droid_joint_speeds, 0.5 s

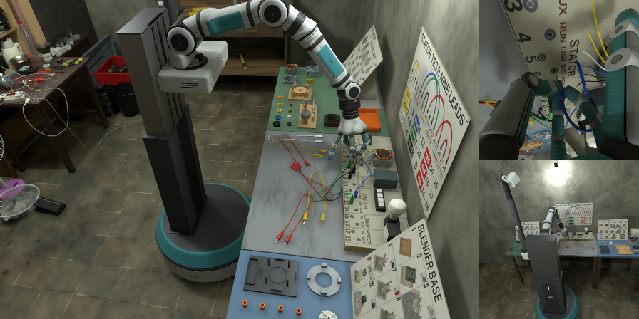R joints 2 67 76 -37 30 86, 727 -97 77, 19 -31 -93, 51 -78 36, 7, tips 0 -8 141, 100 -33 140, 9 9 144, -9 9 143, -91 -30 145. Torso joints 840. Base. Camera 557 -1238 1017, -19 73 -66, 98 20 -7

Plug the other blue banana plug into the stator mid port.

[0.01, 0.07, -0.08, 0.08, 0.04, -0.09, 0.98, 0.000, 0.002, 0.000, 0.000, 0.000, 0.000, 0.000, 0.000, 0.000, 0.002, -0.002, 0.000, 0.000, 0.000, 0.000, 0.000, 0.000, 0.000, 0.000]
